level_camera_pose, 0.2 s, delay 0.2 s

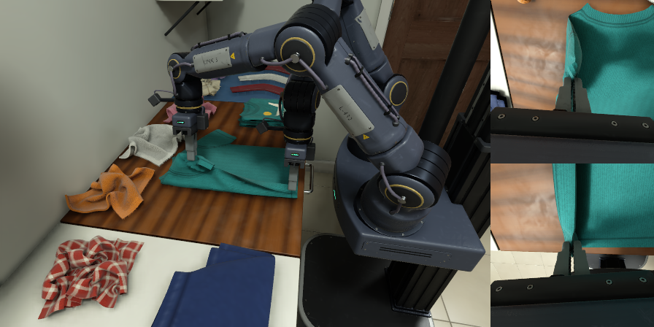R 108 506 572, -5 98 -21, 20 22 96, 4. L -154 455 641, -5 98 -22, 20 22 96, 3. Base. Camera 1349, -2 61 80, 100 3 0
R527627393495598479520522596004 L462614410495598478520522596003 B500500500

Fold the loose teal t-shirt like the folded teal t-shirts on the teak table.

R527627394495597476520524595000 L462614413495597477520524595003
